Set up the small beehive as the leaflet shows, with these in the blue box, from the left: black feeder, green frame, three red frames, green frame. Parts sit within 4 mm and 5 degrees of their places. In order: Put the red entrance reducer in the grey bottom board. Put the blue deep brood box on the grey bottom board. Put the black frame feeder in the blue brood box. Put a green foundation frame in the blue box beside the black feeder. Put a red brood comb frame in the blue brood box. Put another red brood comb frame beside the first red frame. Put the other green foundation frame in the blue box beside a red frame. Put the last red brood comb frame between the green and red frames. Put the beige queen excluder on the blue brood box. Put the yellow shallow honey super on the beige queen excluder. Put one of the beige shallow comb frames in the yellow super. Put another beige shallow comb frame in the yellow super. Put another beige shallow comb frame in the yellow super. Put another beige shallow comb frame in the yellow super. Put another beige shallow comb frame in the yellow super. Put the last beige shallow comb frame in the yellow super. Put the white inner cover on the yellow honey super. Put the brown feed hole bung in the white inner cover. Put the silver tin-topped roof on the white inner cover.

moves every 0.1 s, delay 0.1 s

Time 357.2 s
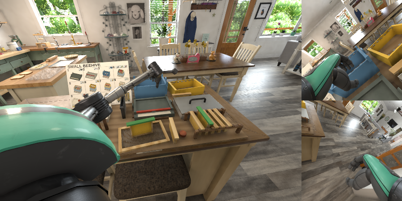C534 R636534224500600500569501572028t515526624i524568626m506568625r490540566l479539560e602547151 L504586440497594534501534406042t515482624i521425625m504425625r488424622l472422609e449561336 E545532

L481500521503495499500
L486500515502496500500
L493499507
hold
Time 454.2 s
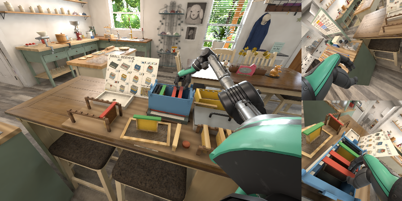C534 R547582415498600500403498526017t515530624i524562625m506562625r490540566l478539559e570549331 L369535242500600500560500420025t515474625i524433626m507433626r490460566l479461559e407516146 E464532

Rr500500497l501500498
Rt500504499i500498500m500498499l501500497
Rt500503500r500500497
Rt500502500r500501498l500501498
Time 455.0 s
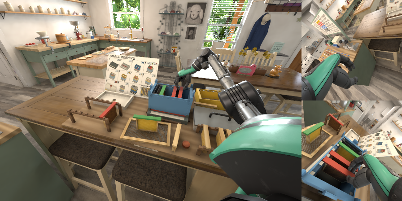C534 R547582415498600500403498526014t515532624i524561625m507562625r490541561l479540555e570548331 L369535242500600500560500420025t515474625i524433626m507433626r490460566l479461559e407516146 E464532

R499502501
R499503501m500498499
R498503500
Rt500502499
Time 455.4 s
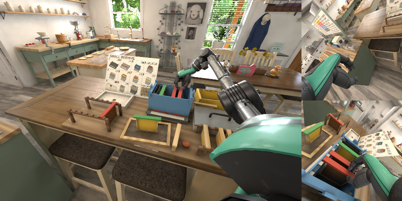C534 R547582415498600500403498526014t515532624i524561625m506561625r490541561l479540555e570549331 L369535242500600500560500420025t515474625i524433626m507433626r490460566l479461559e407516146 E464532

R500501500
R501501500
R501501500t500502500
R502501500
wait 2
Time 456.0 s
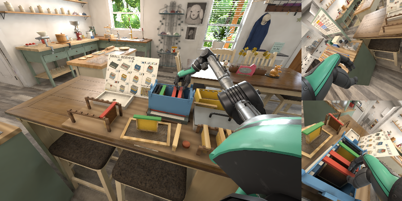C534 R547582415498600500403498526013t515533624i524561625m507561624r490541561l479540555e570549331 L369535242500600500560500420025t515474625i524433626m507433626r490460566l479461559e407516146 E464532

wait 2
R500500500t500501500m500499500
Rt500499500m500499500
R501499500i500501500m500501500
R501497500t500498500i500502500m500502500
R500496500t500497500i500503500m500503500
R499495499
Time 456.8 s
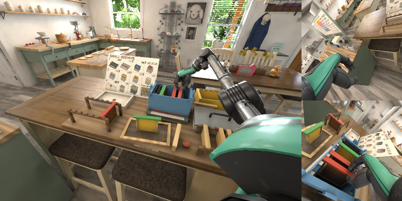C534 R547582415498600500403498526016t515531624i524562625m507562625r490541561l479540555e570548331 L369535242500600500560500420025t515474625i524433626m507433626r490460566l479461559e407516146 E464532

R498490495m500503500r500500501l500500501
R498485491t500498500i500502500r500500502l500500502
R498485490m500502500r500499503
R498488492i500502501r500500502l500500502
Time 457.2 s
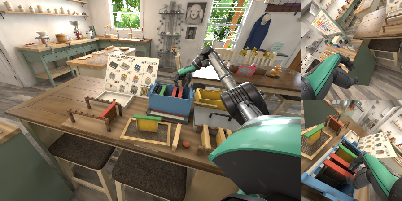C534 R546577412499600500403499526021t515529624i524565625m507565625r490541562l478540556e574550329 L369535242500600500560500420025t515474625i524433626m507433626r490460566l479461559e407516146 E464532

R499494496t500499501r500500502l500500502
Rr500500502
hold
Rl500500501
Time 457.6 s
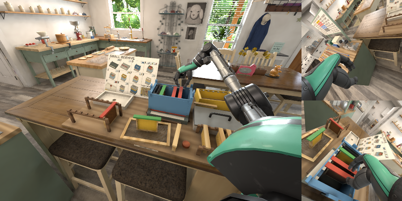C534 R546575411499600500403499526024t515527625i524566625m507566625r490540565l478540558e575550328 L369535242500600500560500420025t515474625i524433626m507433626r490460566l479461559e407516146 E464532

hold
Rl501499501
hold
hold
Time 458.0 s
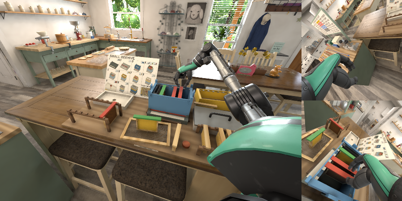C534 R546575411499600500403499526024t515527625i524566625m507566625r490540566l479539559e575550328 L369535242500600500560500420025t515474625i524433626m507433626r490460566l479461559e407516146 E464532

hold
hold
hold
hold
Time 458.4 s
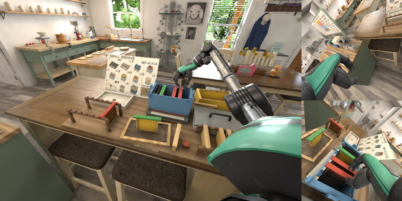C534 R546575411499600500403499526024t515527625i524566625m507566625r490540566l479539559e575550328 L369535242500600500560500420025t515474625i524433626m507433626r490460566l479461559e407516146 E464532

hold
hold
hold
hold
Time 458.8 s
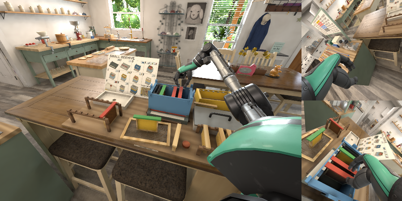C534 R546575411499600500403499526024t515527625i524566625m507566625r490540566l479539559e575550328 L369535242500600500560500420025t515474625i524433626m507433626r490460566l479461559e407516146 E464532

hold
hold
hold
hold
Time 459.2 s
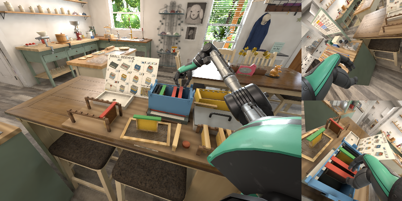C534 R546575411499600500403499526024t515527625i524566625m507566625r490540566l479539559e575550328 L369535242500600500560500420025t515474625i524433626m507433626r490460566l479461559e407516146 E464532

hold
hold
hold
hold
